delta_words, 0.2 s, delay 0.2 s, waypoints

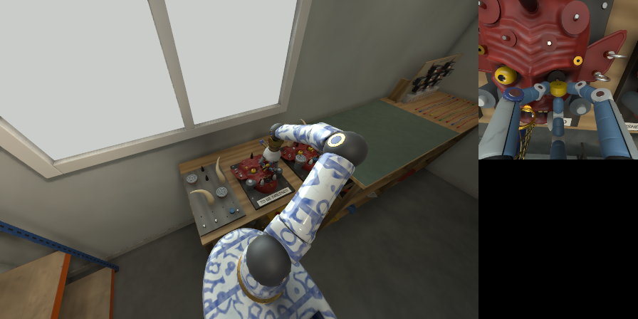R 165 675 590, -3 100 6, 100 2 4, 23, tips 0 -21 147, 17 12 146, -14 8 144. Base. Camera 1613, 0 72 69, 100 0 0

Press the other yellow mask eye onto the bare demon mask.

R up 2 tipaway 1 close 14t500507498i494492497m501499499 B500500500
